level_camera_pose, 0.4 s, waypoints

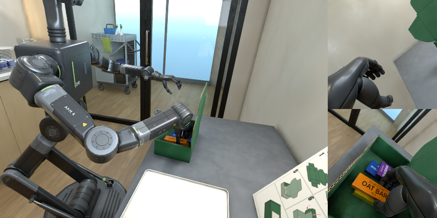R 102 508 723, 0 100 0, 33 0 94, 35, tips 15 21 124, 22 71 125, 4 72 125, -12 72 121, -27 68 109. L 93 410 1157, 58 79 -20, -74 62 26, 54, tips 15 -12 124, 21 -81 125, 4 -82 125, -12 -82 122, -28 -84 109. Base. Camera 557, 2 43 90, 100 -5 0
R525627431500600500533500594035t500500500i500500500m500500500r500500500l500500500 L523603539558579480426562526054t500500500i500500500m500500500r500500500l500500500 B500500500

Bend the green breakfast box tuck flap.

R525618431500600500533500594044t500497500i500504500m500504500r500505500l500510500
